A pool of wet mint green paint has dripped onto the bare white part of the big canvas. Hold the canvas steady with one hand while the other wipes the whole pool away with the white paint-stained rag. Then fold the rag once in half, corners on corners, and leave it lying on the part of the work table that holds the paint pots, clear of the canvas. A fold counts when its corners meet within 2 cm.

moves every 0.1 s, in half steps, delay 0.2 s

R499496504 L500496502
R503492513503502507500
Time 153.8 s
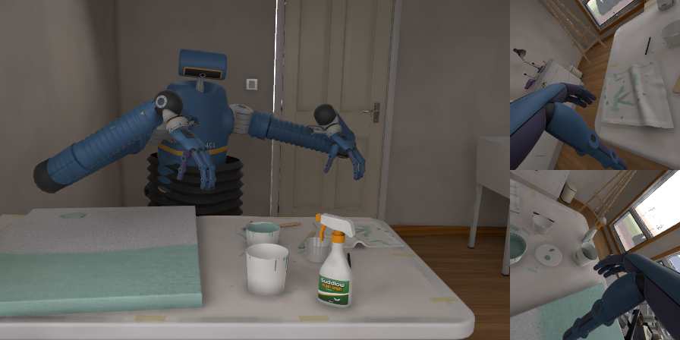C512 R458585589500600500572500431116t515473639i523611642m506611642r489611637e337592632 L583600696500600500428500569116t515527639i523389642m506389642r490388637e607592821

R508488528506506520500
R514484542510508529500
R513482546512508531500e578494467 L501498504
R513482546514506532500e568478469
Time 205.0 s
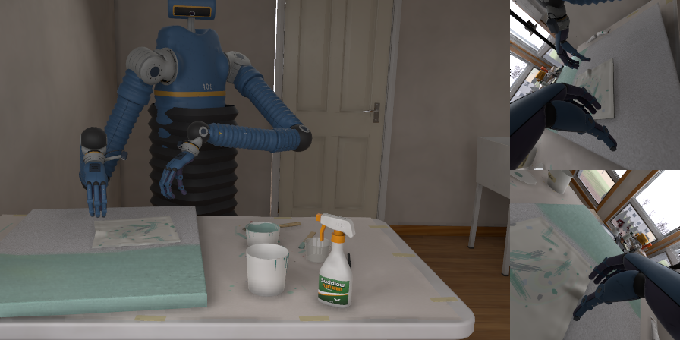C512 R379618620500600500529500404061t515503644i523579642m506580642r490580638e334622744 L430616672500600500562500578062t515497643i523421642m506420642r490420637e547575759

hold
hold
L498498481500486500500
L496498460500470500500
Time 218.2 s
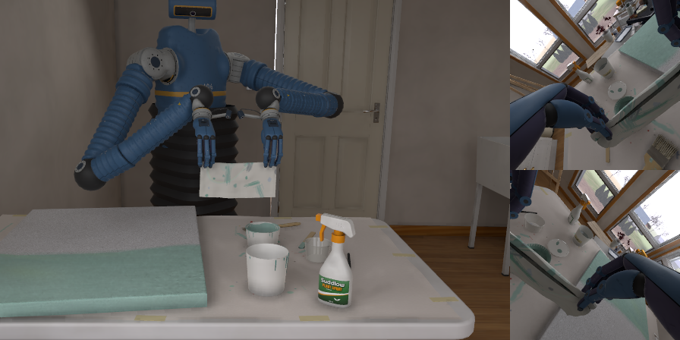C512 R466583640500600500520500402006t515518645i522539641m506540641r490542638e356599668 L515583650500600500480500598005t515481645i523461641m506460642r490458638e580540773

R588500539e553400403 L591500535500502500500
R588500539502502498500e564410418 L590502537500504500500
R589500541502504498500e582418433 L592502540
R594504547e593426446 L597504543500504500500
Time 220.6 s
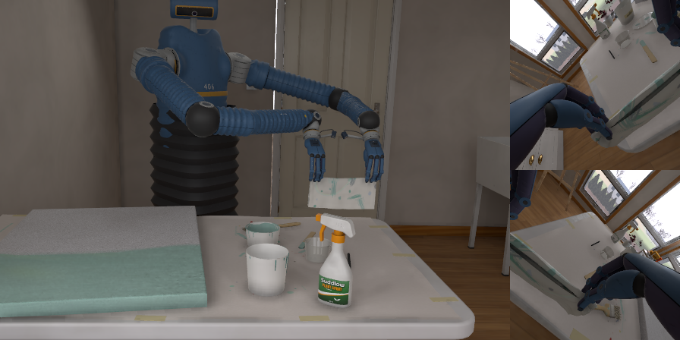C512 R560605694500600500509500400006t514518645i522539641m506540641r490542638e457545647 L611606699500600500490500600005t515480645i523461641m506460642r490458638e601538844

L498496502
hold
hold
hold
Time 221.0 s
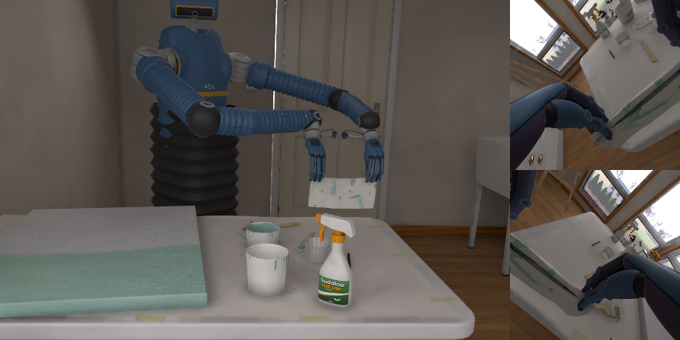C512 R561605695500600500509500400006t514518645i522539641m506540641r490542638e457545648 L611606700500600500490500600005t515480645i523461641m506460642r490458638e601537844

hold
hold
hold
hold
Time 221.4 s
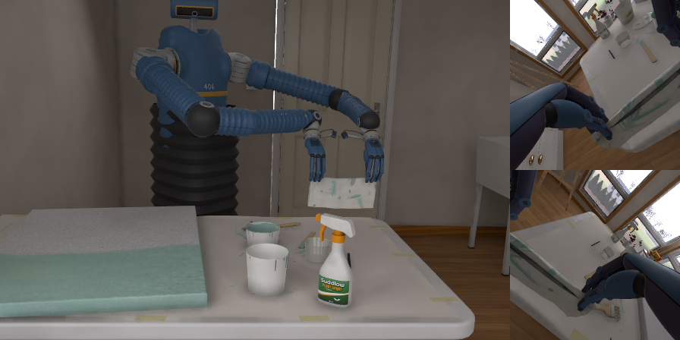C512 R561605695500600500509500400006t514518645i522539641m506540641r490542638e457545647 L611606699500600500491500600005t515480645i523461641m506460642r490458638e601538844

hold
R496496499
hold
hold
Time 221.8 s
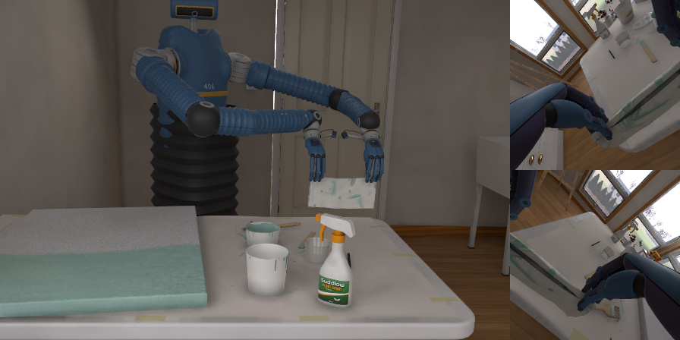C512 R561605695500600500509500400006t514518645i522539641m506540641r490542638e457545648 L611606700500600500491500600005t515480645i523461641m506460642r490458638e601538844

hold
hold
hold
hold
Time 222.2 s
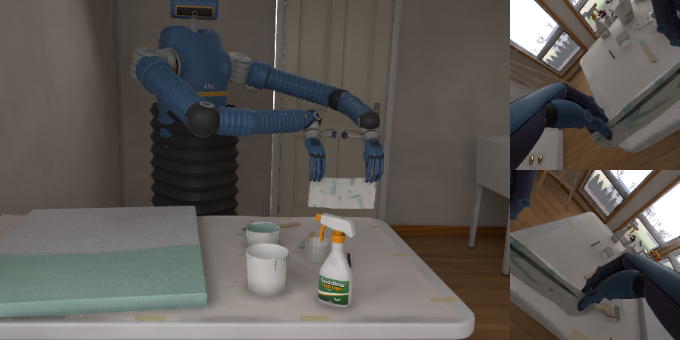C512 R561605694500600500509500400006t514518645i522539641m506540641r490542638e457545647 L611606700500600500491500600005t515480645i523461641m506460642r490458638e601537844

hold
hold
hold
hold
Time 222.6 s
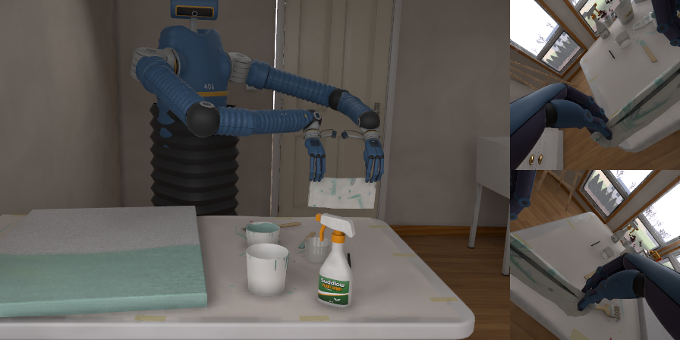C512 R561605694500600500509500400006t514518645i522539641m506540641r490542638e457545647 L611606700500600500490500600005t515480645i523461641m506460642r490458638e601537844

hold
hold
hold
hold
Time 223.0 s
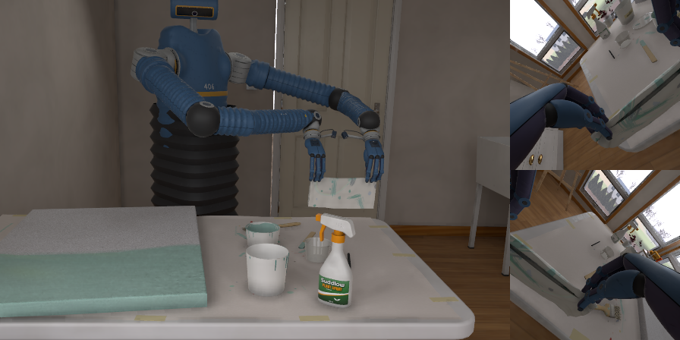C512 R561605694500600500509500400006t514518645i522539641m506540641r490542638e457545647 L611606700500600500490500600005t515480645i523461641m506460642r490458638e601537844

R500524482 L500524480
R504552464 L502550460
R504568450e489522502 L502564449
R505562448500500500500e488516499 L504560450
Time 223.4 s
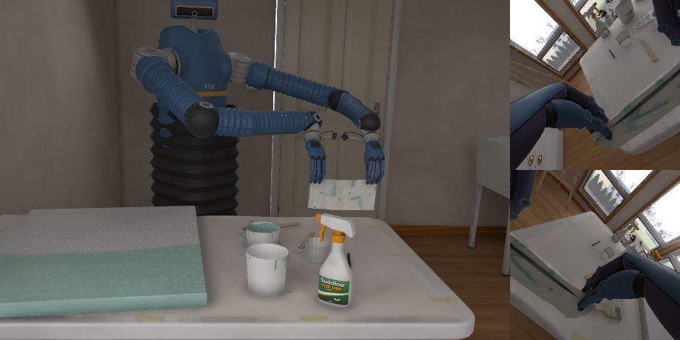C512 R561609692500600500509500400006t514518645i522539641m506540641r490542638e456546647 L611609697500600500491500600005t515480645i523461641m506460642r490458638e601538843

R503556447e488516499 L504554450
R502550449e488516499 L503548447
R502548449e488516499 L503548447
R503546447e490514500 L503548447
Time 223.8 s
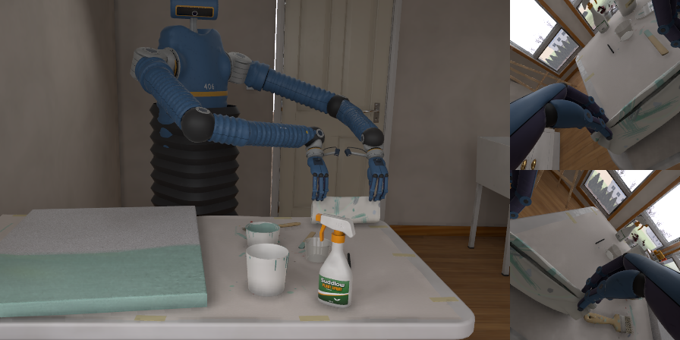C512 R562622681500600500509500400006t514518645i522539641m506540641r490542638e453550647 L613622686499600500491500600005t515480645i523461641m506460642r490458638e598545831

R503546446 L503546447
R503544446 L502544449
R500538451 L502538451
R499532455 L501530455
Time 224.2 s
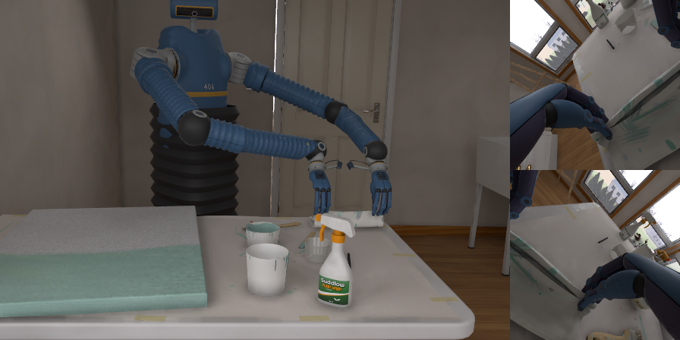C512 R564633670500600500509500400006t514518645i522539641m506540641r490542638e450553646 L614633675499600500491500600005t515480645i523461641m506460642r490458638e594551818

R501526457 L501524457
R502520464e502502502 L502520464
R501508478 L499510477
R500500492
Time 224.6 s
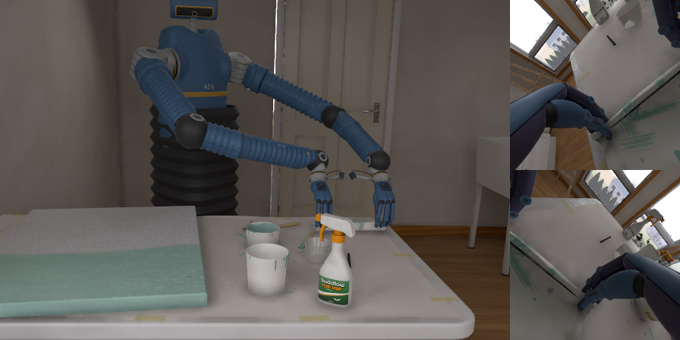C512 R564640661500600500509500400006t514518645i522539641m506540641r490542638e448555646 L614640665499600500491500600005t515480645i523461641m506460642r490458638e590555806

L498496500
hold
hold
hold
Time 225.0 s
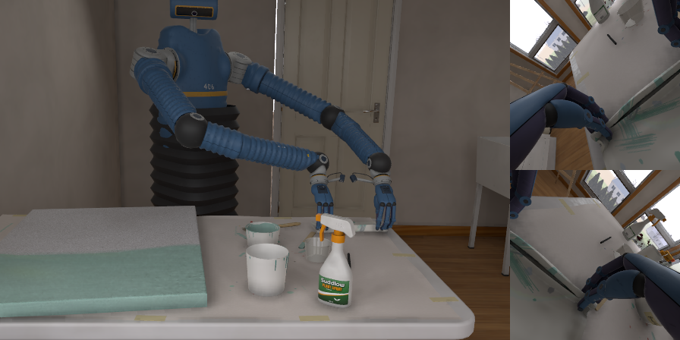C512 R564641659500600500509500400006t514518645i522538641m506540641r490542638e448555646 L615641664500600500491500600005t515481645i523461641m506460642r490458638e588556803

R498498500t501510500i499497498m500500499r500502500 L496496499t501488501i498503498m500500499r500498500
R498496498t501505500i501510501m500511501r500509500 L496496497t500495500i500491500m500489500r500490500
R499496496t501499499i503523502m500523502r500524502 Lt500502500i501480501m500475502r500476502
Rt500496499i502523501m500519500r500519500 L499498496t500506499i501476501m500480500r500481500
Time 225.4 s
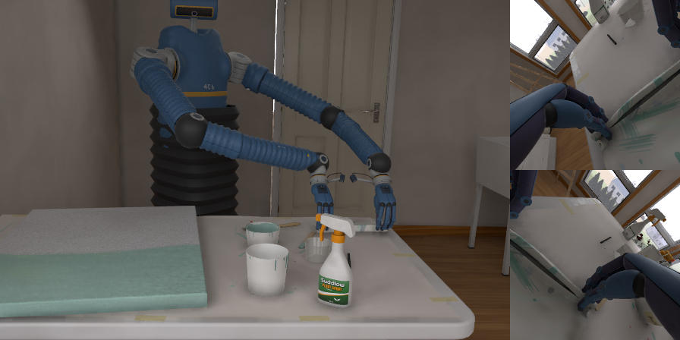C512 R564641659500600500509500400007t514518645i523539641m506541641r490543638e448555646 L615641663500600500490500600005t515480645i523460641m506459642r490457638e588556803

R496498497t500494499i500519500m500515500r500511499 Lt500507500i500480501m500486500r500490499
R496496497t500495500i498509500m500508500r500506499 L496496497t500506499i499489500m500493499r500494499
R498496498 L498496500i499496500
R498496498r500504500 L498496498r500496500
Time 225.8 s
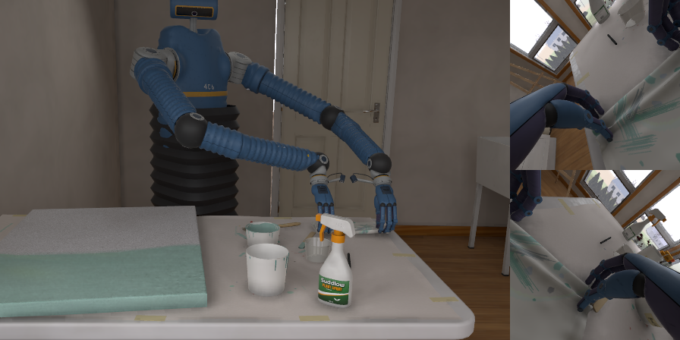C512 R564641658500600500509500400031t515517644i525563642m506562641r490563638e447554646 L615641662500600500491500600032t515483644i524436642m506437642r490437638e588556802

R498498498 L498496498t500503500
R498498498 L498496498
R498496498 L498496498
R499496496t500501500 L498496498
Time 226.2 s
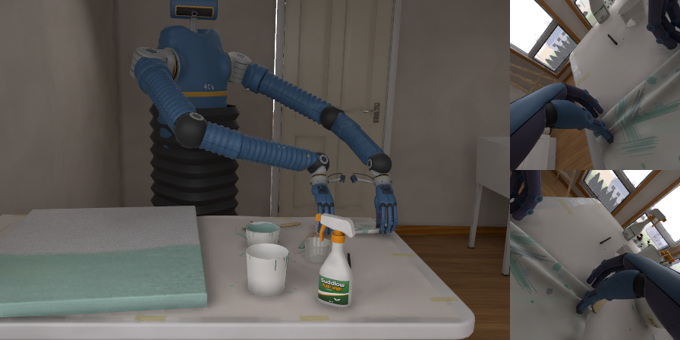C512 R565641657500600500509500400039t515513644i523567642m506567642r489568638e447554646 L615641662500600500491500600039t515486644i523432642m506432642r490432638e587556801

L496496497t500499500
R498496498t500502500 L496496497
R497488495 L497488495
R498480491t501502500 L500480492t500498500
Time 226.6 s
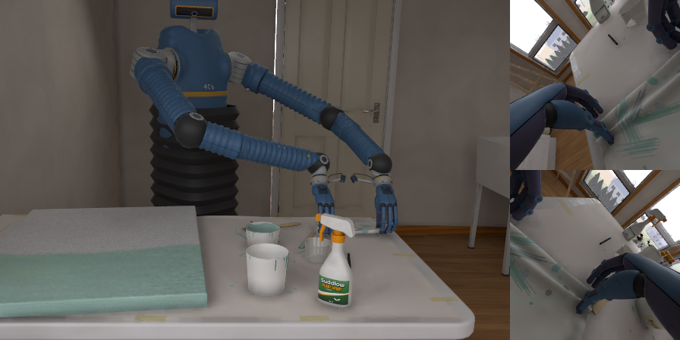C512 R565641657500600500509500400039t515513644i523567642m506567642r489568638e447554646 L615641661500600500491500600040t515488644i523432642m506432642r490432638e587556800

R500478482 L500476482e494490472
R501476478t500501500 L499474477t500498500e493488466
R498456481 L498454481e499482477
R497434495t499498500i500502500m500502500r500501500 L500436498t500502500i500498500m500498500r500498500e509476498
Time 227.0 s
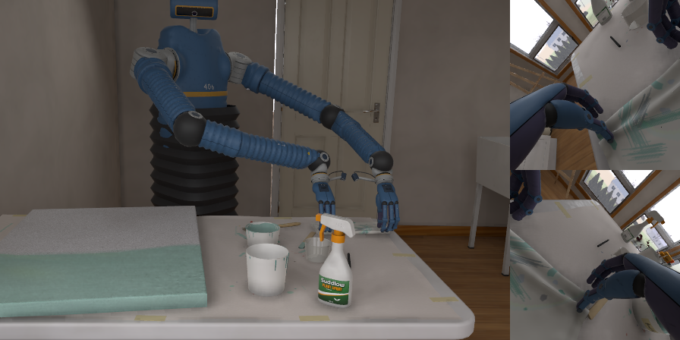C512 R565638655500600500509500400037t515515644i523567642m506567642r489568638e447553645 L615639659500600500491500600039t515486644i523432642m506432642r490432638e587555799

R490424520t500497500i500503500m500503500r500503500 L503424523t500503500i500497500m500497500r500497500e521472525
R482428545t500498500i500501500m500501500r500501500 L503424546t500502500i500499500m500499500r500498500e527472547
R476434564t500496500i500503500m500503500r500504500 L506432569t500504500i500497500m500496500r500496500e529476567
R474434574t500498500i500501500m500502500r500502500 L508436579t500502500i500498500m500498500r500498500e529474578
